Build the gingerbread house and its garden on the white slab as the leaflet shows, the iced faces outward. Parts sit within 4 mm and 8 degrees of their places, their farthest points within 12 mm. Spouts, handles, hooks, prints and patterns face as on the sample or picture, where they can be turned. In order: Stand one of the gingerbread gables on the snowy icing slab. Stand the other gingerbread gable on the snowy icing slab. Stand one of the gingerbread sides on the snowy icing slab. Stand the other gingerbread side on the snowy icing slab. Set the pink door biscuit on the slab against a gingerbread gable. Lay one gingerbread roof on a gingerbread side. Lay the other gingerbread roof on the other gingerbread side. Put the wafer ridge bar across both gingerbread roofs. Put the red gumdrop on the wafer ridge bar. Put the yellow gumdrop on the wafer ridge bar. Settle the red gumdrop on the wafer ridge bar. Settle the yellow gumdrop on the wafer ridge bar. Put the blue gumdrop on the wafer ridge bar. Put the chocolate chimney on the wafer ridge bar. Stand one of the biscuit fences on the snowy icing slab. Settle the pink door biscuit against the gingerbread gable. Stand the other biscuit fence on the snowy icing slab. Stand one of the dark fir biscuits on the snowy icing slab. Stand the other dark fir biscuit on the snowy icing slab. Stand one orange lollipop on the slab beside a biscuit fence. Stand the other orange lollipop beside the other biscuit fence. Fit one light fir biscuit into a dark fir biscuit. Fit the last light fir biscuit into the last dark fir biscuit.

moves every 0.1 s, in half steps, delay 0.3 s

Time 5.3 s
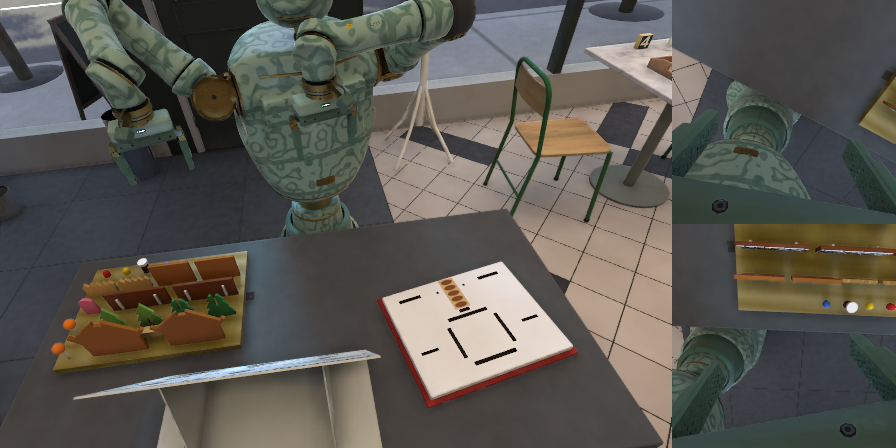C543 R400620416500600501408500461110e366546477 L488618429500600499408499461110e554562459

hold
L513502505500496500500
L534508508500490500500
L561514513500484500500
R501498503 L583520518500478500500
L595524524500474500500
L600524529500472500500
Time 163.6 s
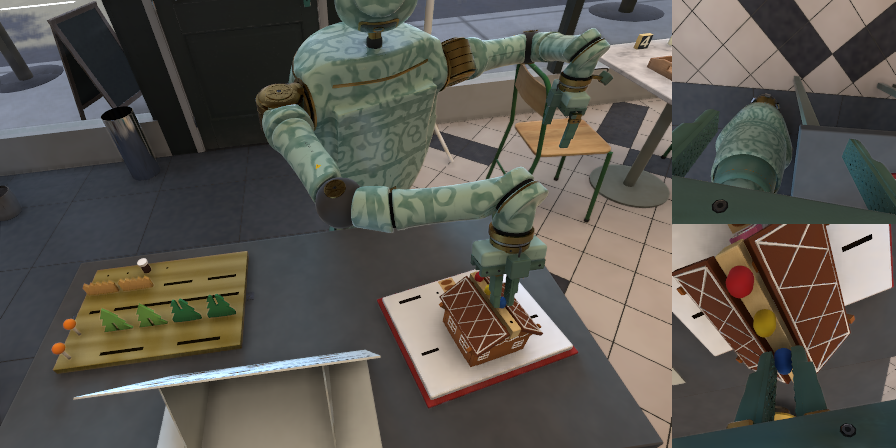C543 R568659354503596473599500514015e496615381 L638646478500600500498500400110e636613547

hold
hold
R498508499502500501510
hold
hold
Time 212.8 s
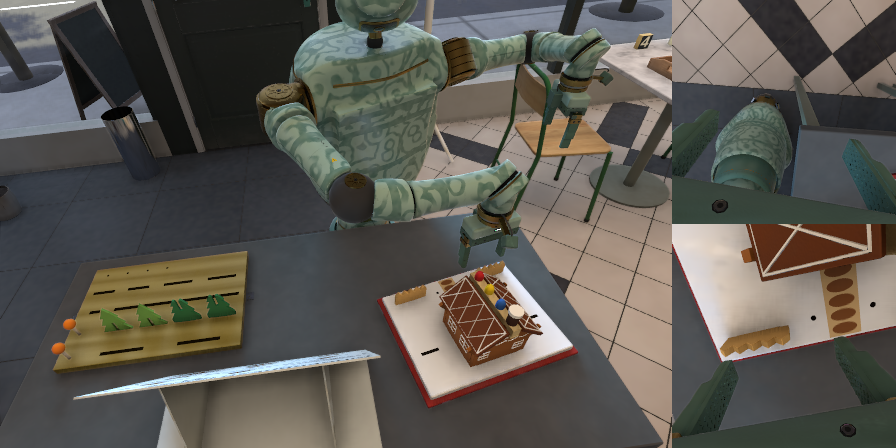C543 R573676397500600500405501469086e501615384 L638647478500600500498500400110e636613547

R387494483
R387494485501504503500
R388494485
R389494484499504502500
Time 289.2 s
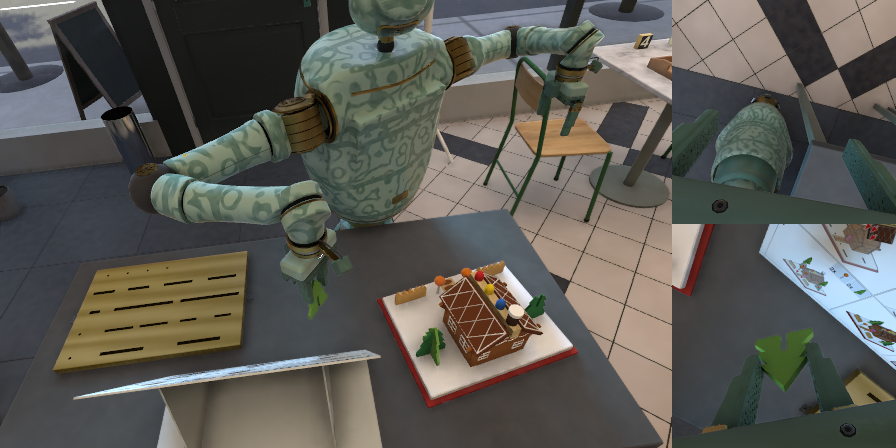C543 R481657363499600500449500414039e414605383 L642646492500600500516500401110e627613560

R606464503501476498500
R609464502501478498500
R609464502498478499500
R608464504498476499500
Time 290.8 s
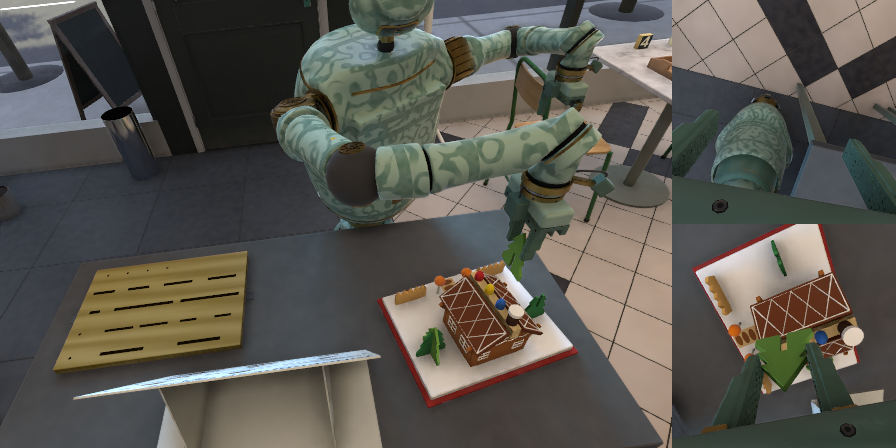C543 R577635367498600501518501402039e506588365 L642646492500600500516500401110e627613560

R530574498496494498500
R513564497
R504548497
R501526498
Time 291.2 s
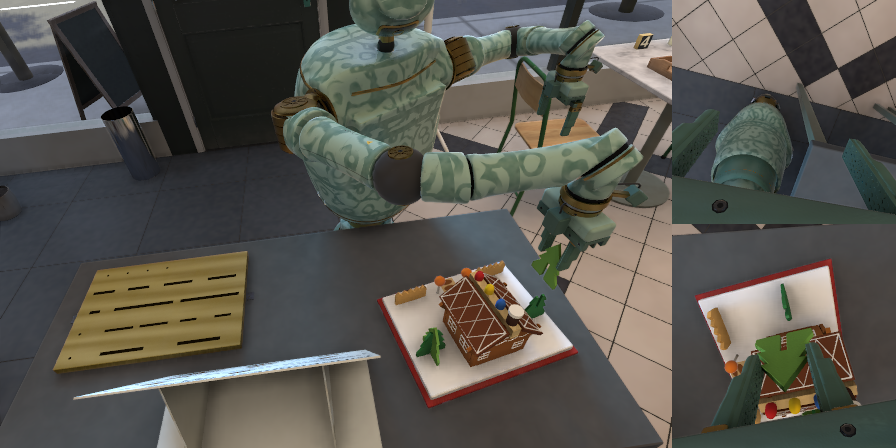C543 R593646368498600501530502405039e522597373 L642647492500600500516500401110e627613560

hold
R498500499
hold
hold
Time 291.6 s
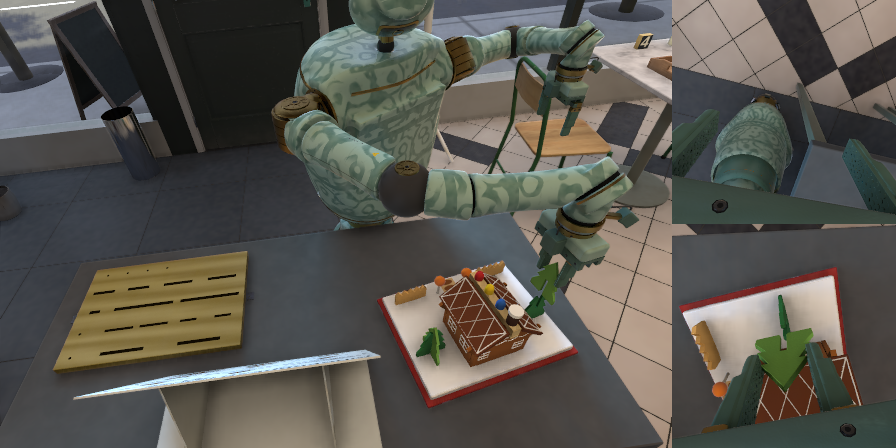C543 R595657368499600500531500405039e523603374 L642646492500600500516500401110e627613560

hold
R499508502
R500518500
R500526500
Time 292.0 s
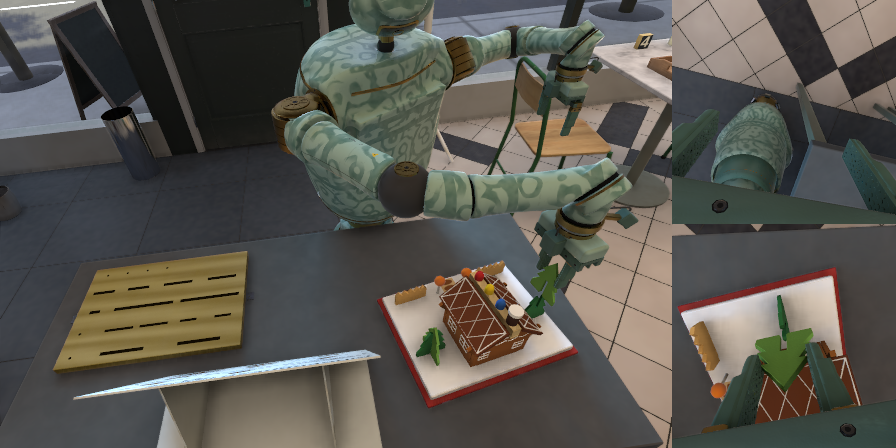C543 R595657368500600500531500405039e523603373 L642646492500600500516500401110e627613560

R500530500
R499536502499500497500
R499544502
R498542499
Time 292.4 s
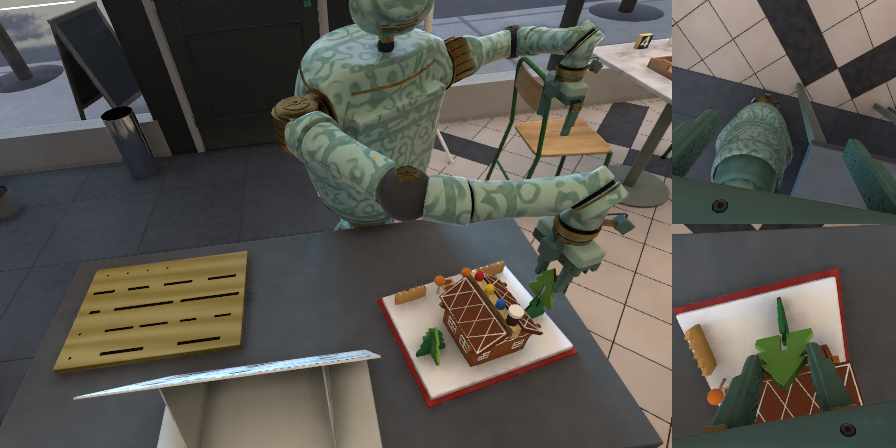C543 R595662368499600500531500405039e523606374 L642646492500600500516500401110e627613560

R500536500
R500534500
R499536502
R499534502
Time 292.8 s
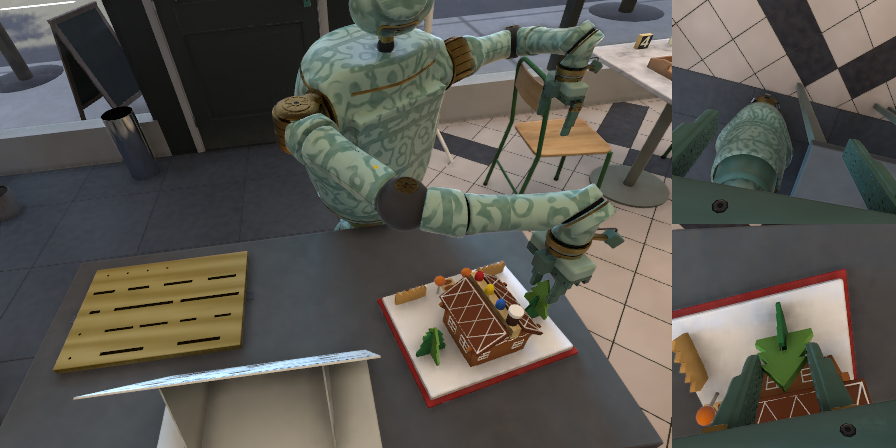C543 R595671368501600500531499405039e523611373 L642646492500600500516500401110e627613560

R500530500
R500516500
hold
hold
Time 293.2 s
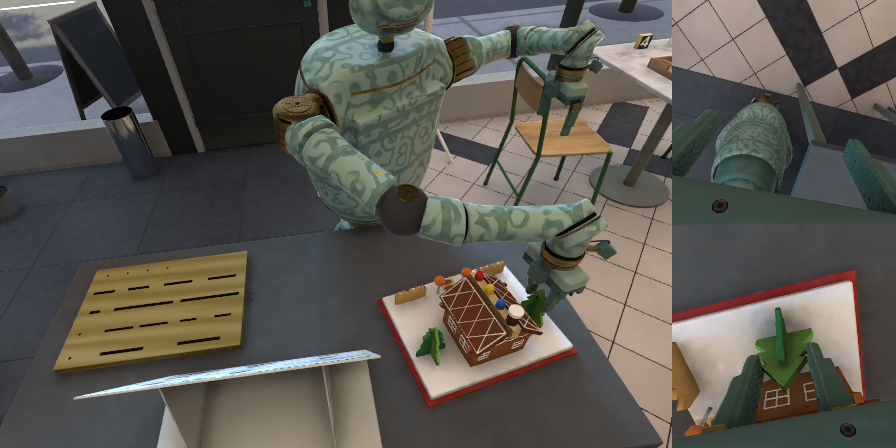C543 R595678368501600500531499405039e523615374 L642646492500600500516500401110e627613560

R498500499500500500510
hold
hold
hold
hold
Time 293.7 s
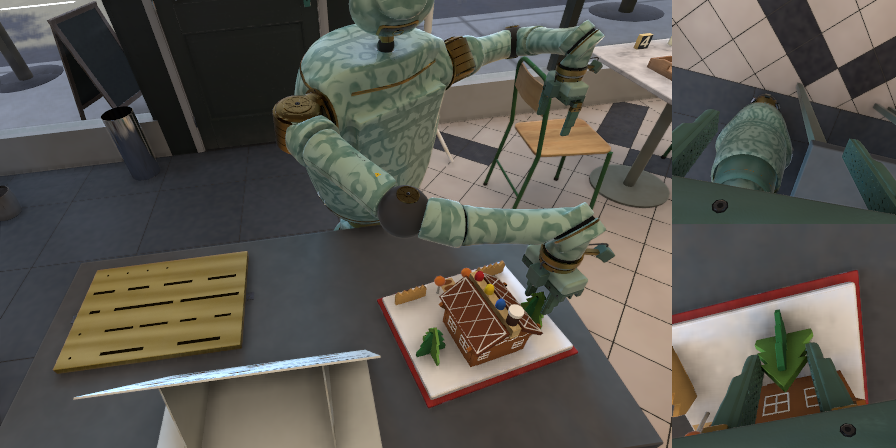C543 R595679368501600500531499405048e523617375 L642646492500600500516500401110e627613560

hold
R499500502
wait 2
R500478500
R500454500e501468494
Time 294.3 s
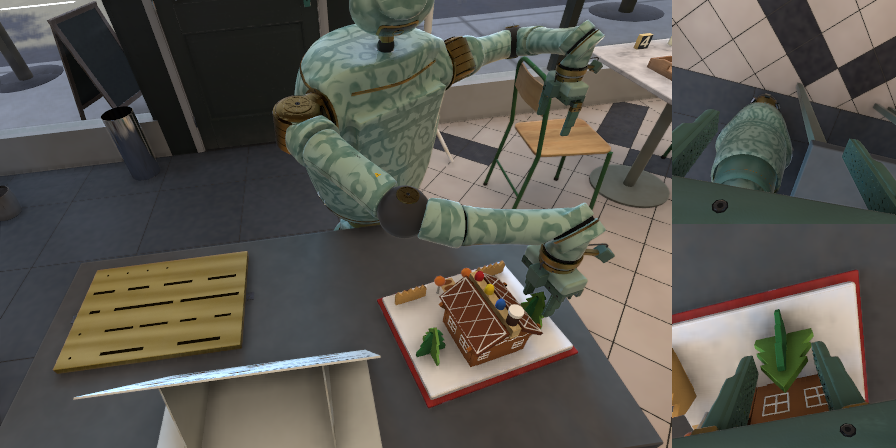C543 R595680368501600499531499405049e523617375 L642646492500600500516500401110e627613560

R500440500
R499434502
R499418502
R498404508500500500511
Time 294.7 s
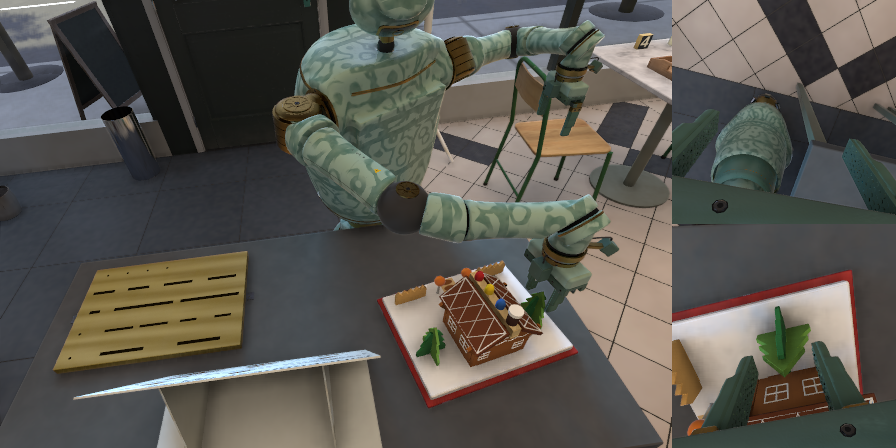C543 R595675368501600499531499405049e523614374 L642647492500600500516500401110e627613560

R495404531
R491414556
R489436575
R488456584
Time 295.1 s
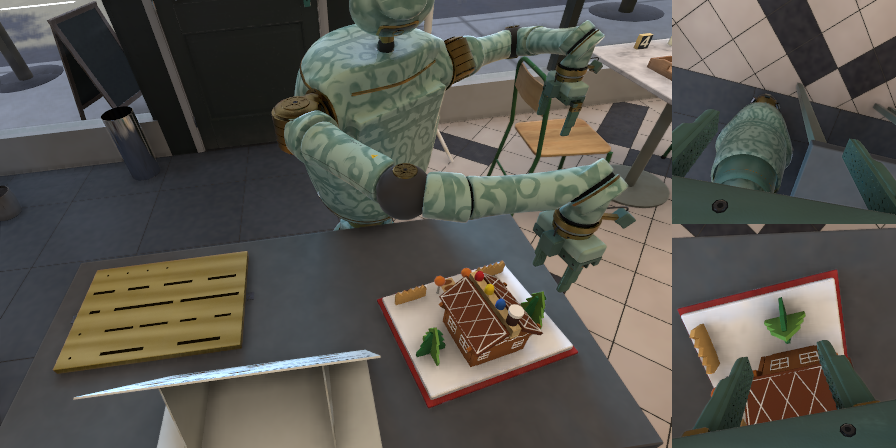C543 R595655369501600499531499405060e522604373 L642646492500600500516500401110e627613560

R489472573
R493482553
R497492528
R497498510
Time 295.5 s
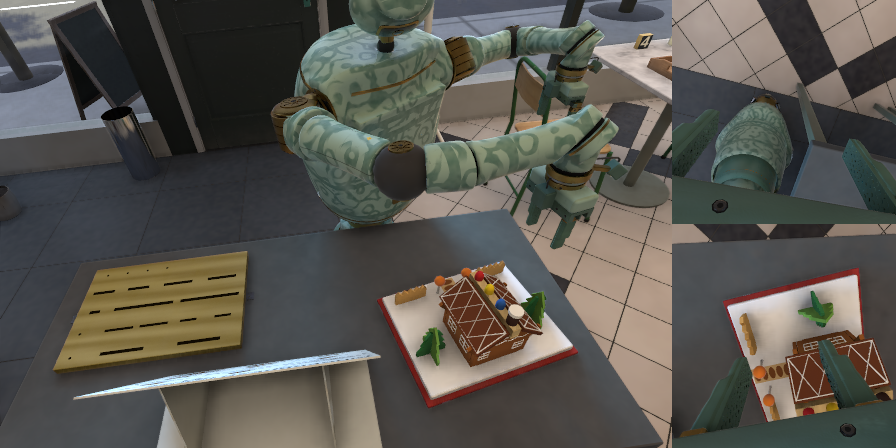C543 R593643385501600499531499405060e521594373 L642646492500600500516500401110e627613560

R499500502502500501500
hold
hold
hold
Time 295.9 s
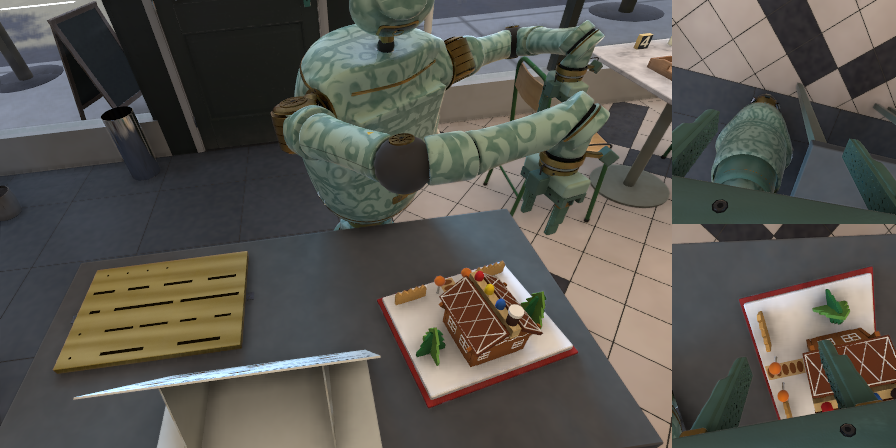C543 R592641390501600499531499405060e521591374 L642647492500600500516500401110e627613560

hold
hold
hold
hold
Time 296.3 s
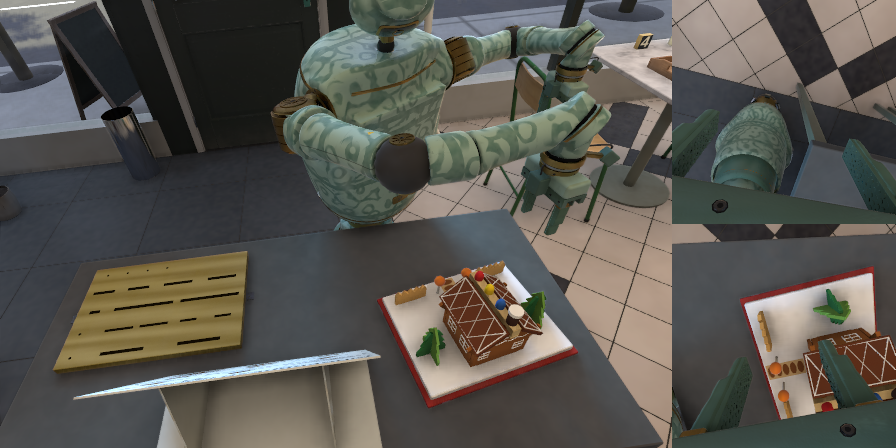C543 R592641390500600500531500405060e522591374 L642646492500600500516500401110e627613560

hold
hold
hold
hold
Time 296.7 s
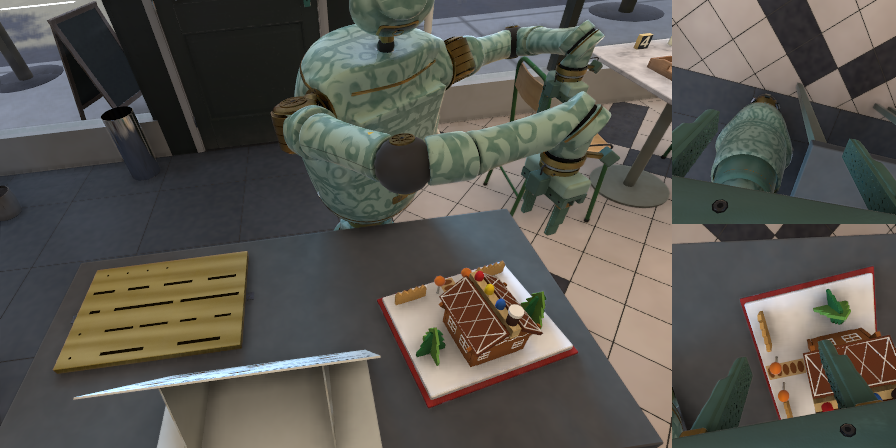C543 R592641390500600500531500405060e522591374 L642646492500600500516500401110e627613560

done
